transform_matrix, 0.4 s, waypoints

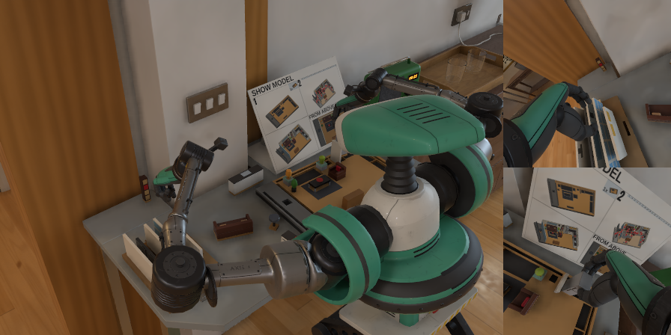R 558 -395 133, -13 16 -98, 99 -5 -14, 29, tips 15 24 124, 24 67 126, 6 68 125, -10 42 56, -22 41 51. L 524 280 204, 0 0 -100, -98 -18 0, 42, tips 15 -18 124, 24 -75 125, 6 -75 125, -10 -40 66, -21 -39 60. Base. Camera -405 777 1070, 63 -50 -59, -63 -77 -1
right matrix: 0.076 0.988 -0.134 0.558 0.986 -0.054 0.157 -0.395 0.148 -0.145 -0.978 0.133; gripper: 0.029; thumb: 0.015 0.024 0.124; index: 0.024 0.067 0.126; middle: 0.006 0.068 0.125; ring: -0.010 0.042 0.056; little: -0.022 0.041 0.051
left matrix: 0.183 -0.983 -0.004 0.524 -0.983 -0.183 -0.003 0.280 0.002 0.004 -1.000 0.204; gripper: 0.042; thumb: 0.015 -0.018 0.124; index: 0.024 -0.075 0.125; middle: 0.006 -0.075 0.125; ring: -0.010 -0.040 0.066; little: -0.021 -0.039 0.060
base: 0.000 0.000 0.000

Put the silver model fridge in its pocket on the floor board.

right matrix: 0.077 0.988 -0.133 0.557 0.986 -0.055 0.157 -0.393 0.147 -0.143 -0.979 0.125; gripper: 0.015; thumb: 0.017 0.039 0.120; index: 0.023 0.058 0.123; middle: 0.006 0.062 0.123; ring: -0.011 0.042 0.056; little: -0.021 0.040 0.051
left matrix: 0.183 -0.983 -0.004 0.524 -0.983 -0.183 -0.003 0.280 0.002 0.004 -1.000 0.203; thumb: 0.015 -0.019 0.124; middle: 0.006 -0.076 0.125
